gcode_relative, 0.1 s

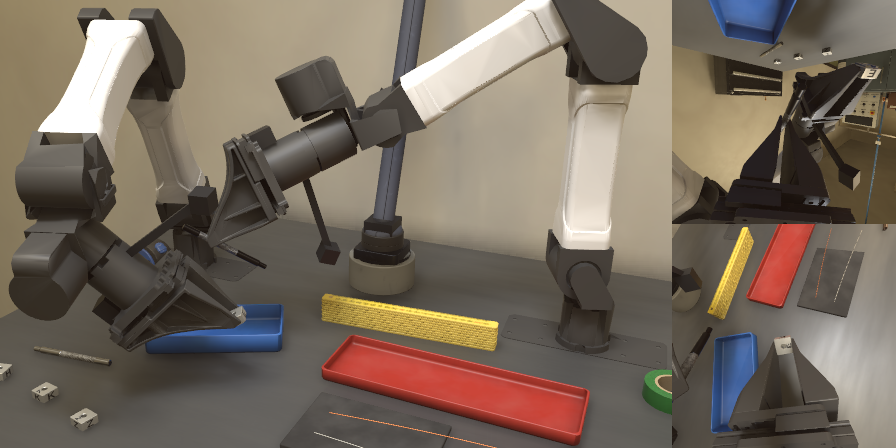R 335 -54 94, -36 60 -72, 88 47 -5, 19. L 274 -108 152, 62 -69 -38, 78 61 16, 7. Camera 911 331 456, -85 -38 -35, -41 91 0

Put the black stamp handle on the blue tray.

T1 G91 G1 X5.6 Y-3.4 Z-0.8 A-1.3 B-1.4 C0.0 S9.3
T2 G91 G1 X-0.6 Y-3.2 Z-10.2 A2.4 B2.2 C-1.3 S0.0
